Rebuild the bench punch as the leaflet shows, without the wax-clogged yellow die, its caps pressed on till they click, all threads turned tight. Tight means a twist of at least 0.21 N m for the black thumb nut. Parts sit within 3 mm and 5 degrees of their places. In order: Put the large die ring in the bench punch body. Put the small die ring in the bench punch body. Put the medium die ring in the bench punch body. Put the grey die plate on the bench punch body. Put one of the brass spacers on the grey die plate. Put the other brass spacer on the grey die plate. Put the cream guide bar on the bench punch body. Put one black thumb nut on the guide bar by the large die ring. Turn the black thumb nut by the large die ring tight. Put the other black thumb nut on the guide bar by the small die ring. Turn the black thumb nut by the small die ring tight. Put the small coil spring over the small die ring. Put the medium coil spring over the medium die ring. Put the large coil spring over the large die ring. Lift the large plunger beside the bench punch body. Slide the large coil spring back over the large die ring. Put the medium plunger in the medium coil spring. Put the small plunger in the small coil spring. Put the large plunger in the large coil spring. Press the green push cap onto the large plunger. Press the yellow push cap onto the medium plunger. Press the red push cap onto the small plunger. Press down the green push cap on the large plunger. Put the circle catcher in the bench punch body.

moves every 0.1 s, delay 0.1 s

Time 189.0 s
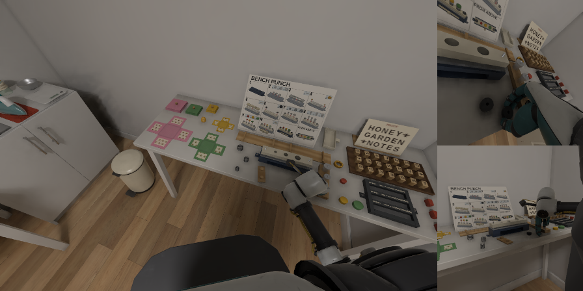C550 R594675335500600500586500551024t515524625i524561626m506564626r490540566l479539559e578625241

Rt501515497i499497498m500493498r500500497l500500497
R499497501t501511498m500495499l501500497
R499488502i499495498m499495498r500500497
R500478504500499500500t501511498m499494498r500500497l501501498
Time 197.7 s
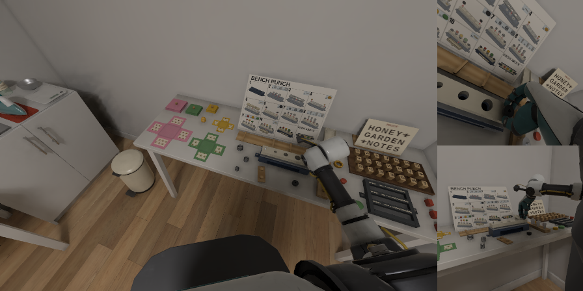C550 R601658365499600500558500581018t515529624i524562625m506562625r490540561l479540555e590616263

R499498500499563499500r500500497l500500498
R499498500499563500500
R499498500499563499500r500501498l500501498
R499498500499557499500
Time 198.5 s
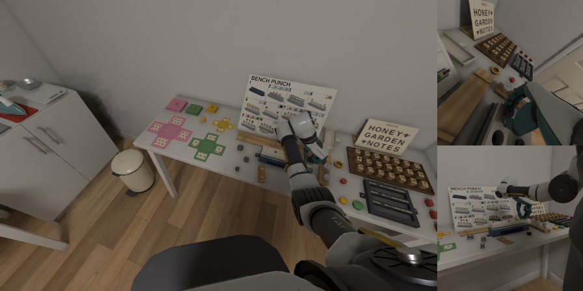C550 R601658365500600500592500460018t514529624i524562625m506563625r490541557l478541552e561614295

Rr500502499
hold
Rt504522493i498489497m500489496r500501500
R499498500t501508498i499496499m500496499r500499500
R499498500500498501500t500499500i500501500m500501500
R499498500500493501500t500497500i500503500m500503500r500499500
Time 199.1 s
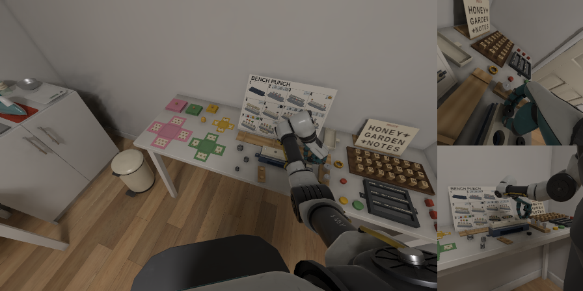C550 R601658365501600500591499458020t514528624i524563625m506564626r490542556l478542551e560613297

R499498500500485500500t500495500i500504500m500504500
R499499499500468500500t501494500i500506499m500506499r500500503l500499504
R500499499500452500500t501497500i500505500m500505499r500499504l500499503
R500498498500441500500i500503500r500499507l501498506
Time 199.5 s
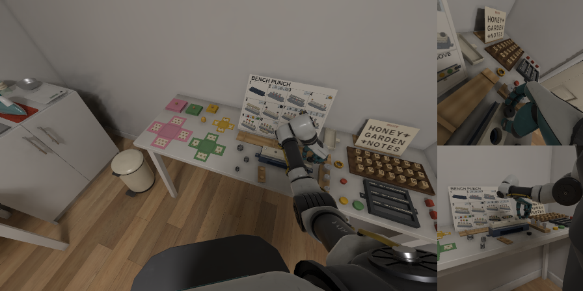C550 R601658365500600500599500484031t514523624i524569625m506570625r490542558l478541553e562616292

R500497498501438500500m501500500
R499498498501438500500r500500504l500500503
R499498499500437500500r500500502l500500502
R499498499500437500500r500500502
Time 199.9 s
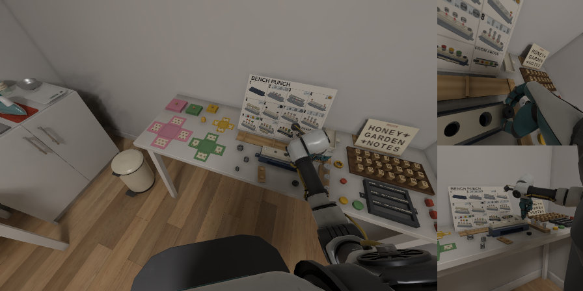C550 R601658366500600500581500559033t515523624i524571625m507571625r490541564l478540558e575622273

R499498499500438501500
R499498499501443501500
R499497500501448501500t500502500i500497500m500497500l500500501
R499497500501457501500t500504500i500495500m500496500
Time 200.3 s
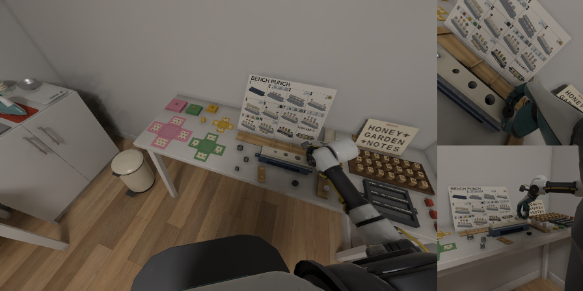C550 R600658365501600499516500599033t515523624i524570625m507571625r490541566l479539559e596612261

R500497500500467501500
R500498500500479501500t500503500i500495500m500496500
Rt500503500i500495500m500496500
R500498500500501501500t500498500i500495500m500496500
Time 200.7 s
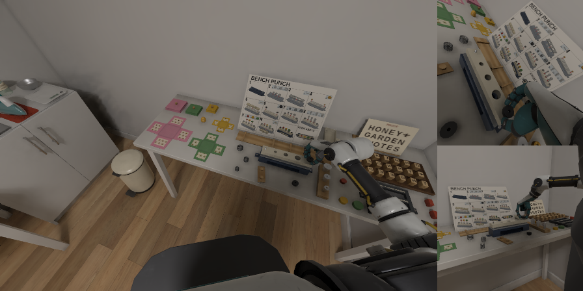C550 R600658365500600500477500597024t515526624i524564625m507566625r490541566l478539560e604603262

R500499500500509500500t500499500i500499500m500501500
R499499499500522500500t500510498i499496499m499497499r500500499l501500499
R499499499500534500500t502522494i498490497m499491497r500500497l501500497
R499499499500546500500t502522493i498490496m499491496
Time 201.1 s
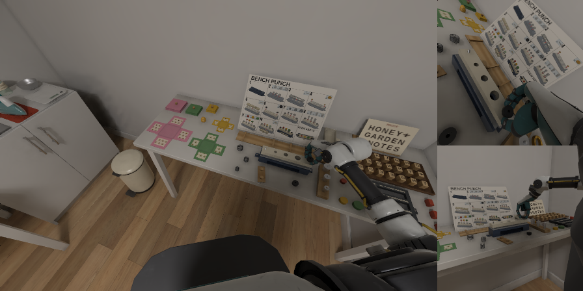C550 R600658365500600500494500600021t514527624i524563626m506564625r490541565l479539559e603604261

R499499500500554500500t503523492i498488495m500490495r500500497l501500497
R499499501500560499500t503525491i497486494m500489495r500500497l501500498
R499498501500563499500t504527490i497484494m500488495l500500498
R499498501500564499500i497485495r500500497l500500498
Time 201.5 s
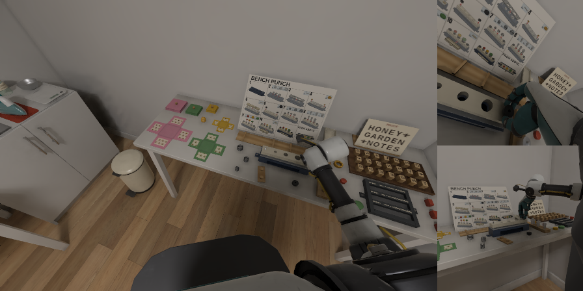C550 R601658365499600500559500580019t514528624i524562625m506563624r490540561l479539556e590616263

R499498500499563499500t504528489l500500498
R499498500499563499500r500501497l500501498
R499498500499563500500
R499498500500557500500
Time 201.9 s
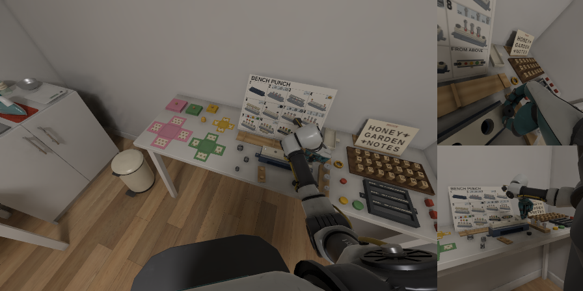C550 R601658365500600500599500512019t514529624i524562625m506563624r490541558l479540553e569621279

R499498500499546500500t505526490i498486495r499501499l500500499
R499498500499529500500t503513497i499493498m500494498r500500499
R499498500499514500500t501500500i500501500m500499500r500500501l500500501
R499498500500500500500t501497500i499503500m500502500l500500501
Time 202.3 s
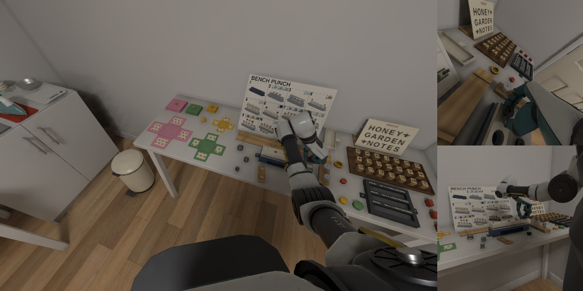C550 R601658365500600500591500460020t513529624i524562625m507564625r490541557l478540552e561614295

R499498500500491500500t501496500i499504500m500504500r500500501
R499498499500475500500t501495500i500507500m500505500r500500502l500500502
R499499499500458500500t501496500i500506500m500505500r500498503l500500503
R500499498500444500500t501498500i500504500m500504500r500498503l500500503
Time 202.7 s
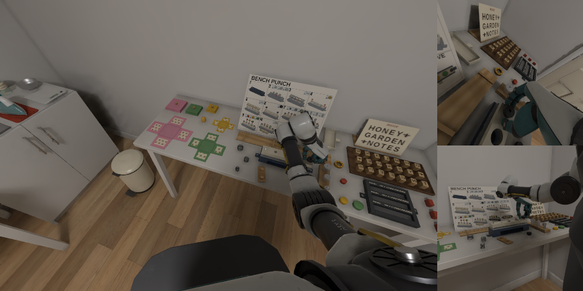C550 R601658365500600500597500477030t514524624i524569625m507569625r490541559l478540554e562616293

R500498498500438500500i500501500m500501500r500498503l500500503
R500497498500437500500t501500501r500500502
R499498499500437501500r500500502
R499498499500438501500r500500502l501500501
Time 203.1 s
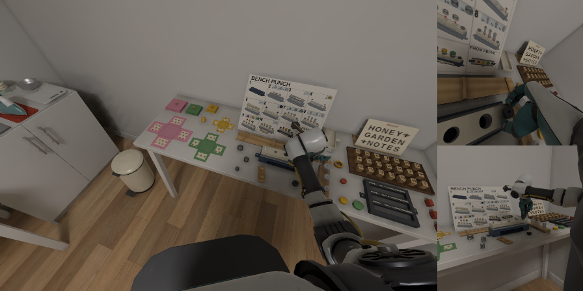C550 R601658365501600499585500553033t515522624i524571625m507571625r490539563l478540558e573622275

R499498500501438501500r500500502
R498498500501441501500l501499502
R499498500501445501500r500501501l500499501
R499497500501453501500t500506500i500495500m500495500r500501501l500499501
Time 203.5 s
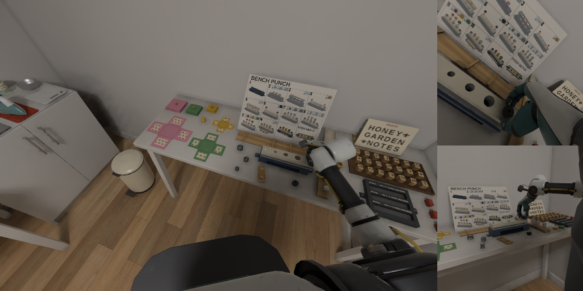C550 R600658365501600499523501597033t515523625i524571625m507571625r490539565l479540559e594613262

R500497500501463501500
R500498500500474501500t500506500i500495500m500495500
R500498500500486501500t500500499i500495500m500495500
R500498500500497501500i500495500m500495500
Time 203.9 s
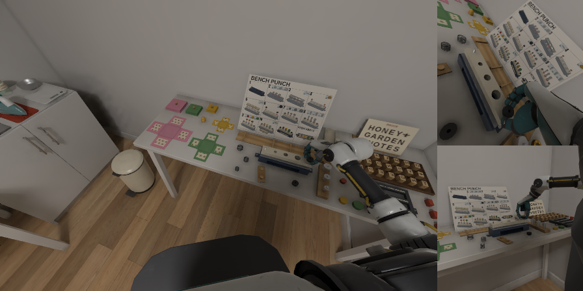C550 R600658365501600500478500598024t516527625i524565625m507566625r490540566l479539560e604603262

R500498500500506500500i500495500m499500500
R499499500500516500500t500505499i499498499m500498499
R499499499500529500500t501518496i498494498m500493497r500501498l500500498
R499499499500541500500t502524493i498491496m500490496r500500497l501500497
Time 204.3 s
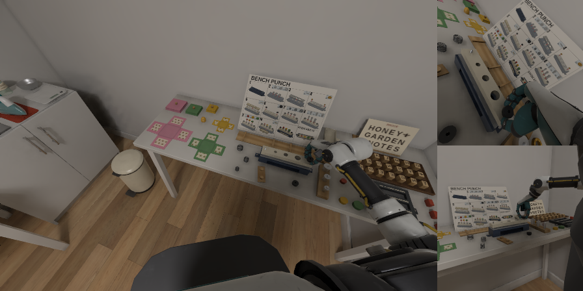C550 R600658365500600500489500599022t515526624i524562625m506564625r490540566l479539560e604603261

R499498500500552500500t502520494i499491497
R499498500500559500500t503521493i498489496m499490496r500500497l501501497
R499498501500562500500t503524492i498487496m499488495r500500497
R499498501500563499500t503527490i497486495m499487494l500500498
